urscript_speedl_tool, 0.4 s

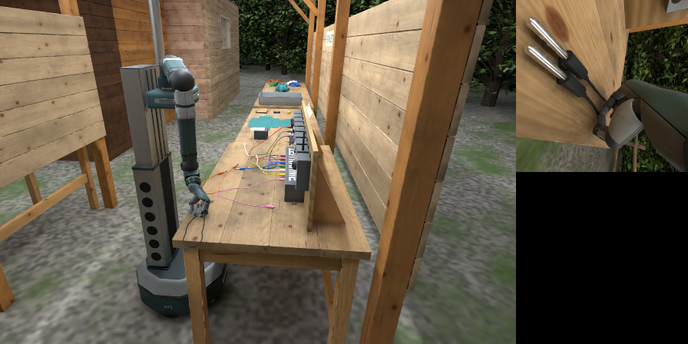R -257 668 1074, -30 77 -57, 88 0 -48, 0, tips 17 41 106, 19 53 107, 6 44 66. Base. Camera 1509, 0 39 92, 100 -1 0

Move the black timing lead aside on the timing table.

speedl(in_tool([-0.055, 0.035, 0.045, 0.03, 0.00, 0.05]), a=5)
rq_move(255)
set_thumb([0.000, 0.000, 0.000])
set_index([0.000, 0.000, 0.000])
set_middle([0.000, 0.001, -0.005])
set_base([0.000, 0.000, 0.000])
